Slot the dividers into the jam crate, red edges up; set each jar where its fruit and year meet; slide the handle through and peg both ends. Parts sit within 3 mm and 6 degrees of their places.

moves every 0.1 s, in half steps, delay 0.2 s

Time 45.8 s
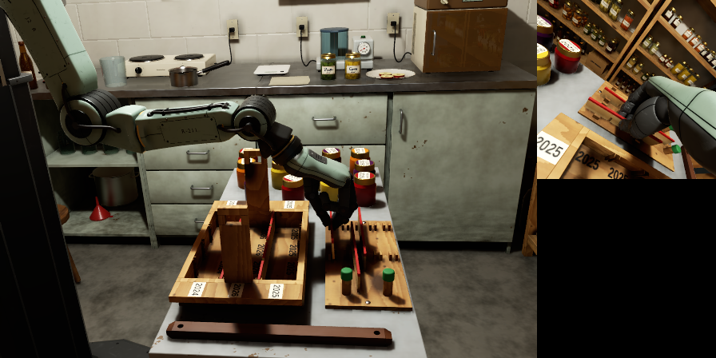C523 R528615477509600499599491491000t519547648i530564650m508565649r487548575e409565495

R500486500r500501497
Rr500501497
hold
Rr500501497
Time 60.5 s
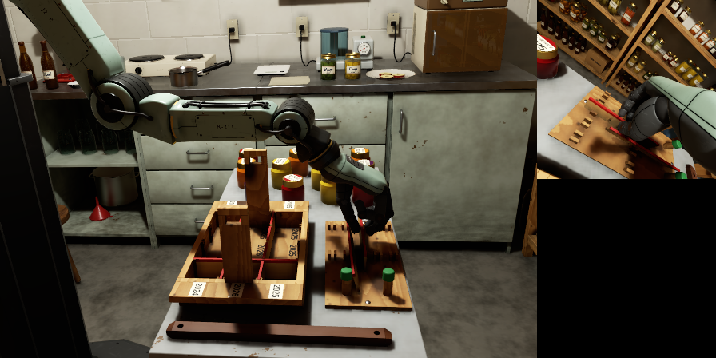C523 R543621472504600499600496492005t519544649i531568650m509568650r487548579e427557490

Rt500501500i500498500m499500500
R497502501t501510496i499496498m499497498r500500499
R498500499t502520492i498492496m499493495r500500496
R500490500t503525489i497489495m499489494
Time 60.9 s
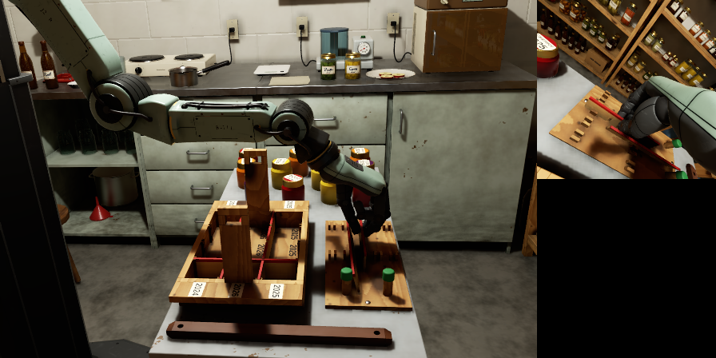C523 R543621472504600499600496492002t519545649i531565651m508566650r487548579e427557490

R500478500r500500496
R500460500t503523491i497488495r500500497
R500446500r500500497
R500454500r500501497
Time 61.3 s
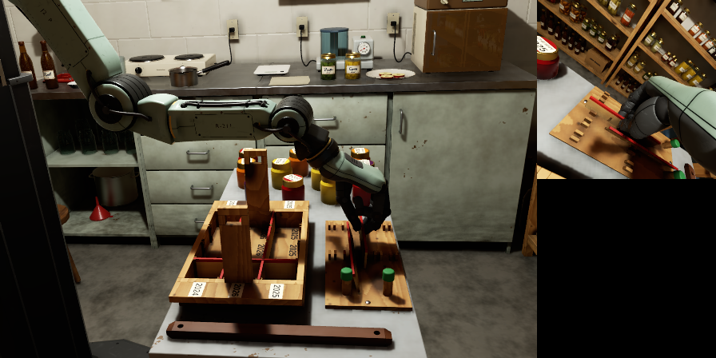C523 R543619472504600499600495492000t519548648i531565650m508565649r487548575e426557490

R500470500
R500486500r500501497
hold
Rr500501497
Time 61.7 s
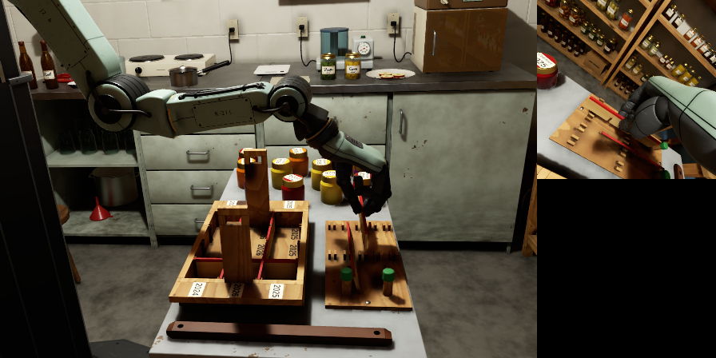C523 R543610472505600499600495492000t519548648i531565650m508565649r487549572e426557490

hold
R498498499500502500500
R492498498500508500500r500502499
R481498497500516500500
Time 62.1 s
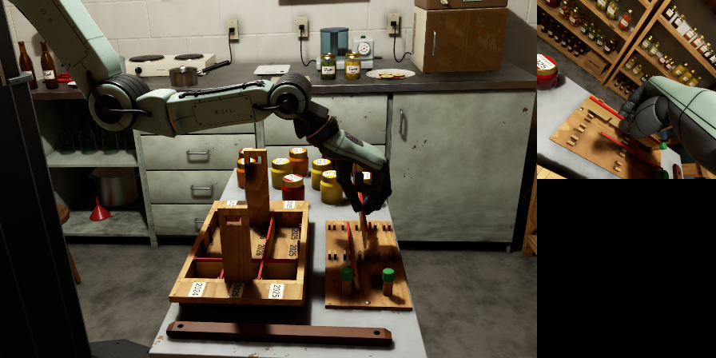C523 R543609472504600499600496491000t519548648i531565650m508565649r487550568e426557490

R469498495500526500500
R461496493498532499500
R458496493497534501500
R460496494497534501500
